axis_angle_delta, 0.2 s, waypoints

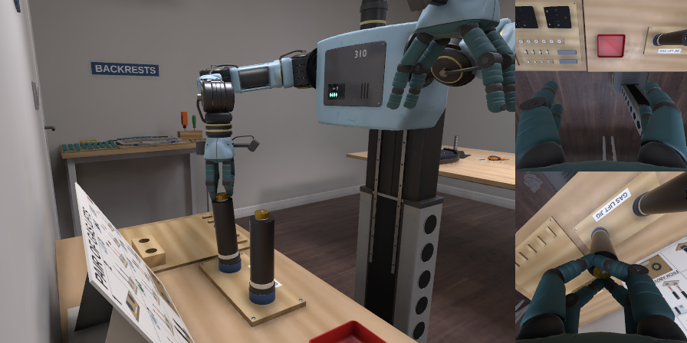R 434 -79 197, -1 1 -100, 56 83 0, 0, tips 19 -12 129, 19 -4 125, -19 6 132, -19 1 128. L 320 372 412, 0 0 -100, 0 -100 0, 112, tips 19 66 131, 19 -66 131, -19 -66 131, -19 66 131. Base. Camera 758 632 416, -50 -84 -21, -86 51 0

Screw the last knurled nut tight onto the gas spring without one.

right position: 0.2 -0.3 -0.1; rotation: -0.68 -0.38 0.63 0.4; thumb: 0.0 1.0 -0.6; index: 0.0 -0.7 -0.8; middle: 0.0 -1.9 -1.8; ring: 0.0 1.3 -1.4
left position: 0.1 -0.1 0.0
base: 0.0 0.0 0.0
